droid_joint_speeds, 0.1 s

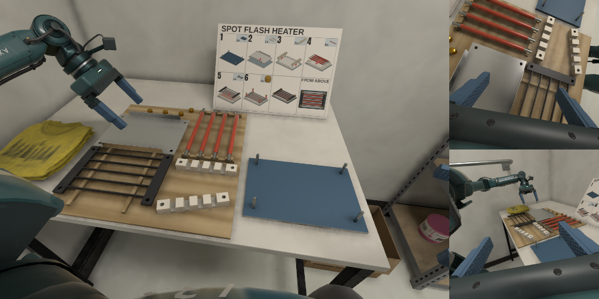R joints 11 21 16 127 -70 89 -45, 343 -143 244, 8 99 -7, 99 -7 12, 110. L joints 71 85 -66 83 -60 84 -69, 434 460 160, 20 -52 -83, -92 -40 3, 110. Torso joints 338. Base. Camera 104 36 471, 66 31 -68, 43 -90 0

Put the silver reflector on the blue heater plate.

[0.00, 0.00, 0.01, 0.00, 0.00, 0.00, 0.00, 0.00, -0.01, 0.07, 0.01, 0.03, -0.10, 0.08, -0.33, 0.00, 0.000, 0.000, 0.000, 0.00]
